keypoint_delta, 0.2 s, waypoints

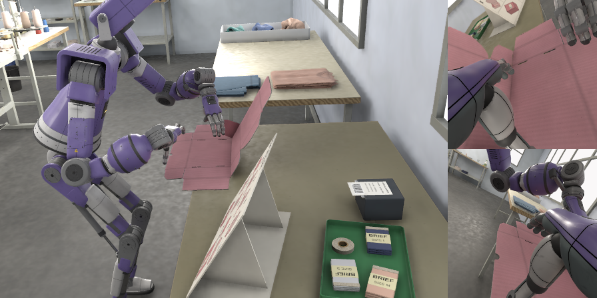R -238 717 1554, -1 89 46, 25 -45 86, 96, tips 15 -27 114, 21 120 115, 4 120 117, -13 121 113. L -91 708 1682, -1 100 0, -29 0 96, 96, tips 15 36 106, 21 -130 107, 4 -130 108, -13 -131 105. Base. Camera 1579, -2 43 90, 100 5 0

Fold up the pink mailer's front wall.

R483507494519499522530480507t500506504i500487508m500488507r500488507 L503530484500500501500500501t500500499i500500500m500500500r500501500 B500500500
